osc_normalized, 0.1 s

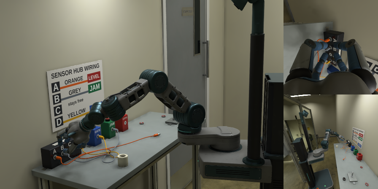R 741 255 123, 71 -26 -66, 20 -82 54, 33, tips 0 -26 157, 26 0 158, 0 26 157, -26 0 157. Base. Camera 34 1632 683, 24 -94 -22, -97 -24 -4

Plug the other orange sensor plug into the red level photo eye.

[-0.019, -0.033, -0.001, 0.000, 0.001, -0.040, 0.58, 0.000, 0.000, 0.000, 0.000, 0.000, 0.000, 0.000, 0.000, 0.000, 0.000, 0.000, 0.000, 0.000, 0.000, 0.000]
